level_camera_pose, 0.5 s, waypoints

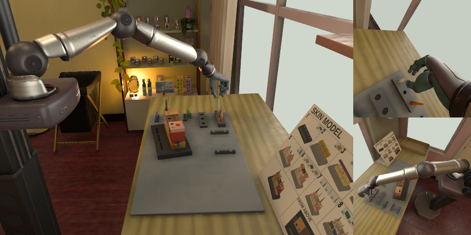R 184 489 1259, 5 100 3, 86 -6 50, 21, tips 15 29 124, 24 65 126, 6 65 126, -10 40 66, -21 39 59. Base. Camera 615, -2 43 90, 100 4 0
R546622565505600503586494550021t500500500i500500500m500500500r500500500l500500500 B500500500

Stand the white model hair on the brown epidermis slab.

R547632565506600503586494550021
